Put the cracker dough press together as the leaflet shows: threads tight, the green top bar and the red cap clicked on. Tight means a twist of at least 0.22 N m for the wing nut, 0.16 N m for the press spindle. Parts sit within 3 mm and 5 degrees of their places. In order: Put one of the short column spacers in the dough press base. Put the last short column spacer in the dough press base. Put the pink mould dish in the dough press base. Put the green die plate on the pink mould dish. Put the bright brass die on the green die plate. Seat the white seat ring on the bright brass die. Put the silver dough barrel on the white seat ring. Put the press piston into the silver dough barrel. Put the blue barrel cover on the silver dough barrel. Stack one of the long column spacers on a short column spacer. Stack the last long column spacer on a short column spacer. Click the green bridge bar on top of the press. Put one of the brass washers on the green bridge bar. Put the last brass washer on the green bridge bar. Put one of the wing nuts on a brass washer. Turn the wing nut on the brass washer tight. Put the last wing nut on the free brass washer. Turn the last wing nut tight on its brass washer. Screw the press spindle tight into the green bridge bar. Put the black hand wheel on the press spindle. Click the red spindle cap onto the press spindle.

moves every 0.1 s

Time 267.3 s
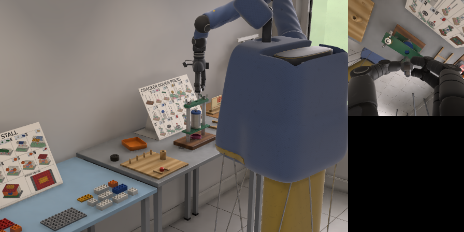C518 R531694940500600500518500598018t500478658i515520660m485519660e630567962

R496501499501500499500
R495502499
R495502499501500500500
R497501500502500500500
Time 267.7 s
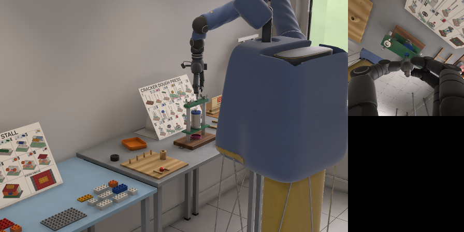C518 R529695940501600501518499598018t500478658i515520660m485519660e627568962

R497501500
R497502499
R497502499501500499500
R498502499
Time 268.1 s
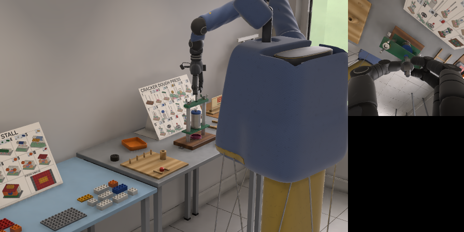C518 R528697941502600503518497598018t500478658i515520660m485519660e624568962

R499502499
R500502499
R500503499
R500503498
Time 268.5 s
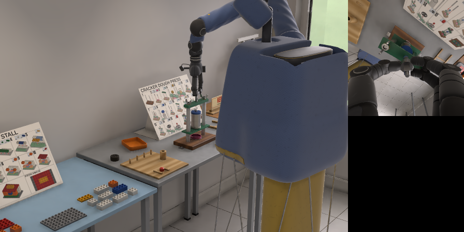C518 R528699941502600503518497598018t500478658i515519659m485518660e623569962

R500498499
hold
hold
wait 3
R499499499500520500500
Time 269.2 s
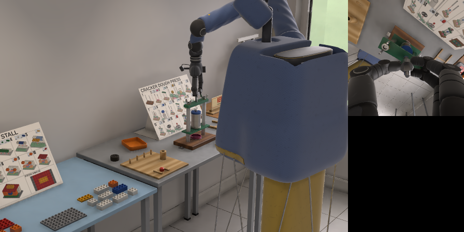C518 R528698940502600503522497598018t500478658i515519660m485518660e623569962

R498500499501540500500t500510496i500491495m500491495
R498500499501547500500m500490495e499510505
R498500499500547499500
R499500499500547499500e501511506
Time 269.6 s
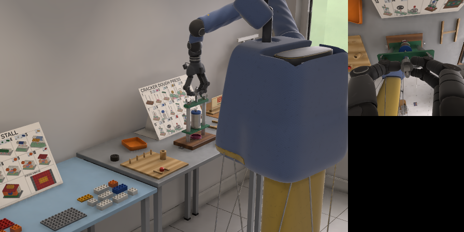C518 R528699941504600500580497560018t500478658i515519659m485518660e623573965

R499499500501548500500
R498500500501548500500e502511505
R499500500500548499500
R499499500500547499500
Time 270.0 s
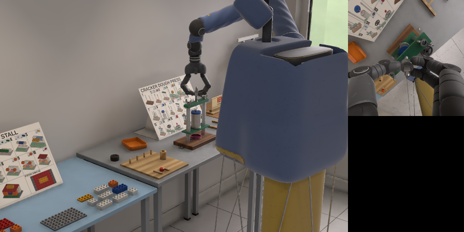C518 R527699941503600498600497491018t500478658i515519659m485518660e624577967

R499500500500547499500e506512506
R499500500500548500500
R499498499500537500500e504508503
R499496499500517499500
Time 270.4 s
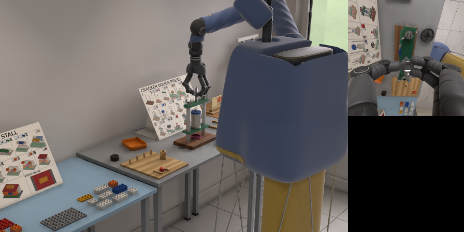C518 R527699941501600497577497437018t500479658i515519660m485519660e627581969

R499495499
hold
R499495499500500500500
hold
hold
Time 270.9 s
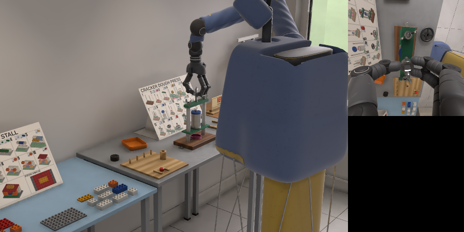C518 R527699941501600497577497436018t500479658i515520660m485519660e627581969

R499497499t500505498i500494497m500494497
R499498499t500500499i500499500m500499500
Rt500498500i500501500m500501500
Rt500497500i500503500m500502500
Rt500496500i500504500m500504500
R501498498t500493500i500507499m500509499
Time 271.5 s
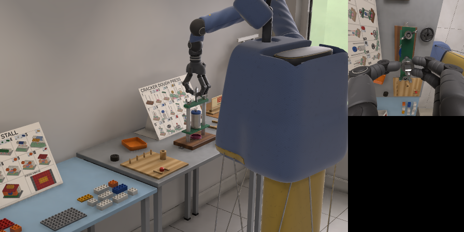C518 R527699941501600497577497436024t500476658i515523661m485522661e627581969

R509497494502500501500i500507499m500509499
R517496492503500501500i500505499m500505499
R517497500t500499501i500501500m500501500
R512499509
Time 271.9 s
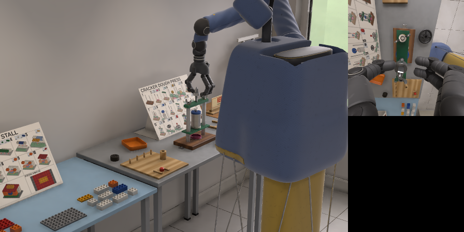C518 R532698941500600500577500436042t500465660i515529660m485530660e632581969

R500500516t500506499m500499500
R487500517t500503499e492502501
R481500507501500500500t500501500e484498499
R481499494t500499500
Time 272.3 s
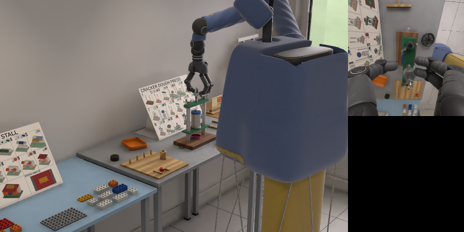C518 R529699947501600499577499436037t500471659i515529660m485533661e630581969

R483498486
R484500484m500491498
R485500484m500490498
R486500482m500492498
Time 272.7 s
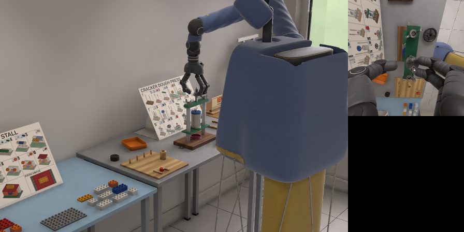C518 R523699941501600500577499436040t500470659i515536661m485529660e623580968

R497500480i500491499m500498500
R510500482i500489498m500501500e508500501
R519499491i500494499m500503501e518500502
R520498500i500499500
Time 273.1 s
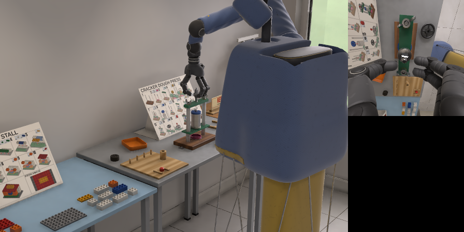C518 R526699935500600500577500436035t500470659i515527660m485527660e624579968

R517499508i500502500
R515500512
R515501514t500506498
R513500515t500509498
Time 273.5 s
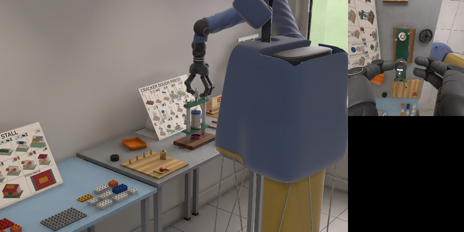C518 R531699940500600500577500436042t500464660i515528660m485528660e632581969

R501500518t500509497
R487499517t500504499e491501500
R480500507t500499500e483498499
R480499494t500498501
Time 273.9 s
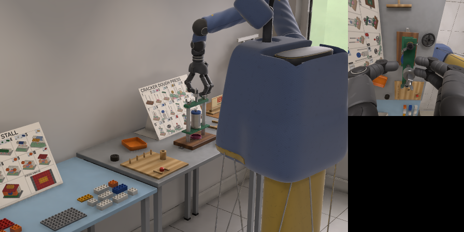C518 R529700947501600499577499436036t500472658i515529660m485533661e630581969

R483499486m500495499
R484500484m500490497
R486500484m500489497
R486500481i500495500m500492497
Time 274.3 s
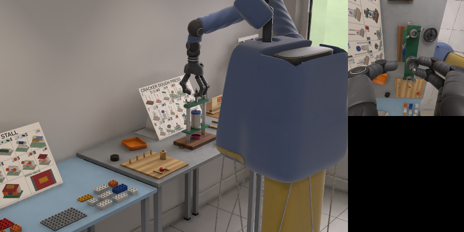C518 R524700942500600500577500436040t500470659i515535661m485530660e622581968

R497500480i500491499m500499500
R510500482i500489498m500502501e508501501
R519499491e518500501
R521498501i500499500
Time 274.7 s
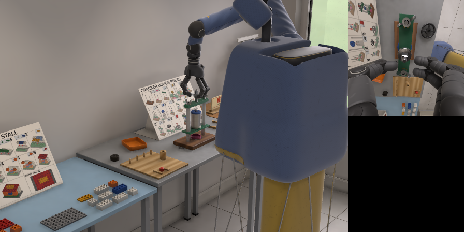C518 R526700935500600500577500436034t500470659i515527660m485527660e623580968

R517499508i500502500m500501500
R515500512
R515501514t500506498
R513500515t500508497
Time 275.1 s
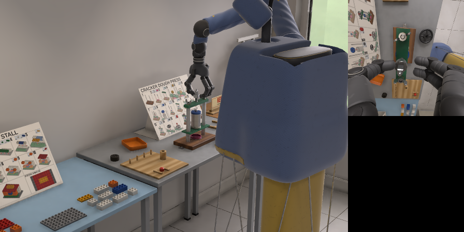C518 R532700941500600500577500436041t500465660i515528660m485528660e631582969

R501500517t500508497
R487499517t500504499e491501501
R480500507t500500501e483499500
R481500494t500498501e482499499
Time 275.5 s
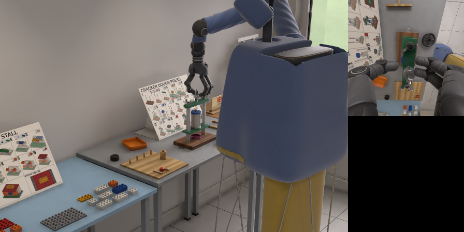C518 R530701947500600499577499436034t500472658i515528660m485530660e629582969

R483499486
R485500486m500491498
R491500491m500490498
Rm500492498
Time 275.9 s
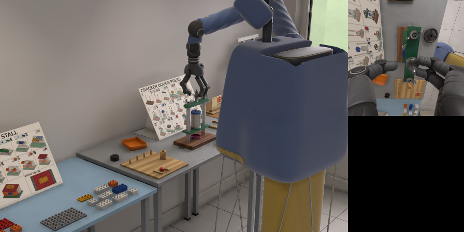C518 R524701943500600500577500436040t500470658i515535661m485530660e623582969

Ri500493499m500493498
Ri500491499
Ri500490499
Ri500488498m500497499
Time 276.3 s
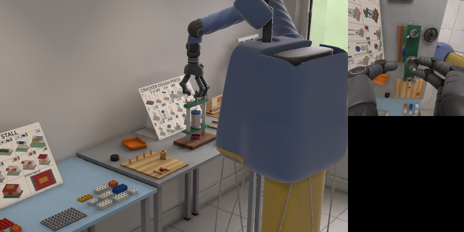C518 R524701942500600500577500436038t500470658i515535661m485527660e623582969

Ri500487498
R496500498i500486497m500498499
R491501492i500485497
R488501484i500484496m500499499
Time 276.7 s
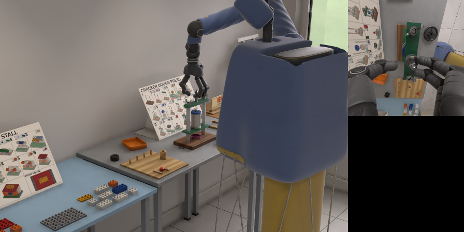C518 R523701940500600500577500436037t500470659i515535661m485525659e622582969

R496501481i500483496m500502501
R509501483i500483495m500503501
R518499492m500503501e518501502
R521498500i500499499e522501502
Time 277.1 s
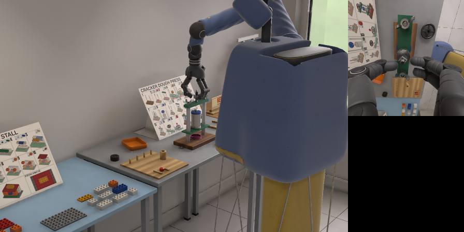C518 R527702936500600500576500436030t500470659i515518657m485528660e623582969

R518499507i500508502e521504503
R515500511i500510503e519505503
R515501514t500506498e519506503
R514501515t500508498e517506503
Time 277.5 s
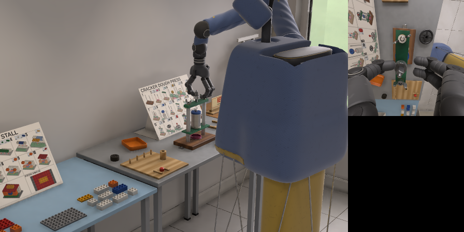C518 R532702942500600500577500436039t500466660i515527660m485528660e631582969

R502500517t500509497e506505503
R487499517t500504499e492504502
R480500507t500499500i500501500e483502500
R480500494t500498501e482501500
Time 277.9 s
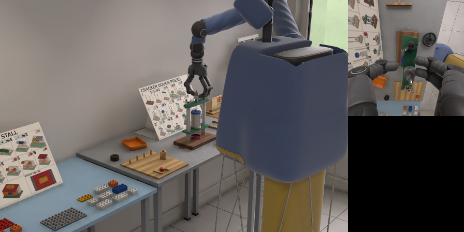C518 R529702947501600499577499436035t500472658i515528660m485532660e629583970

R482499487e483500500
R484500484m500491498e483500499
R486501483m500490497e484501499
R486500481i500495500m500492498e485501499
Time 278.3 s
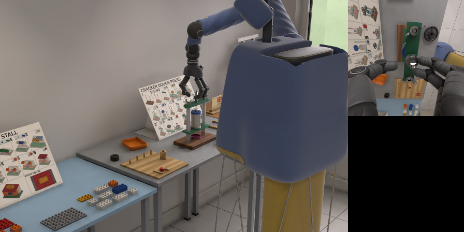C518 R523702941501600500577499436039t500470659i515536661m485529660e622582969

R497500481i500491499m500499500e497501501
R511500482i500490498e509502502
R519499491i500495499m500503501e518503503
R520499501i500499500e521504503
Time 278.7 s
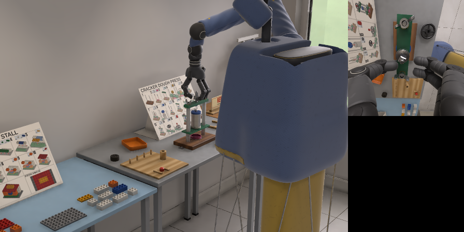C518 R527703935500600500577500436034t500470659i515527660m485528660e623582969

R517499508i500502500
R515500512
R515501514t500506498
R514501515t500508497
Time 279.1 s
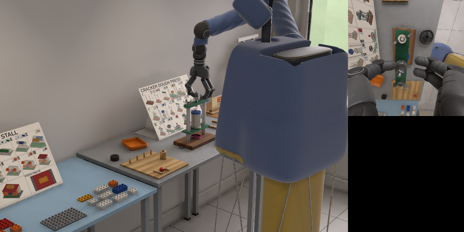C518 R532703942500600500577500436039t500466660i515528660m485529660e631583970

R502501517t500508497
R487500517t500504499e492502501
R480500507t500500501e483499500
R481500494t500498501e482498499
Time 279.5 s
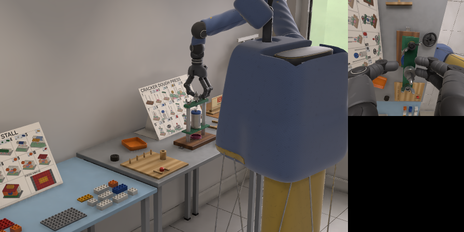C518 R528703947501600499577499436037t500472658i515529660m485535661e629584970

R483499486m500496499
R484499484m500491498
R485499484m500490498
R486500482m500493498
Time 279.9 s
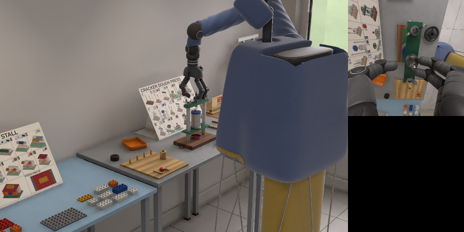C518 R523703941500600500577499436040t500470658i515536661m485529660e621583969

R497500480i500491499m500499500
R511499482i500489498m500502500
R519499491i500494499
R520499501i500499500
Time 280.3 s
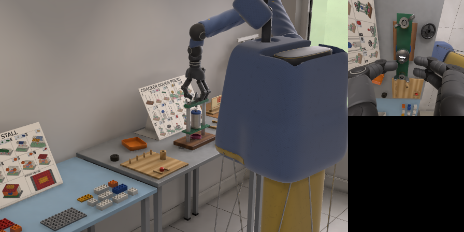C518 R527704935500600500577500436035t500470659i515526660m485528660e623583970

R517499508i500502500e520502502
R515500512e519502502
R515501514t500506498e520505503
R513501515t500508497e517506503
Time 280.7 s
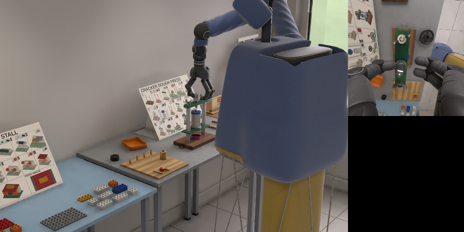C518 R531704941500600500577500436041t500465660i515528660m485528660e631584970

R501500517t500509497e506504502
R487500517t500504499
R480500507t500500501
R481500494t500498501
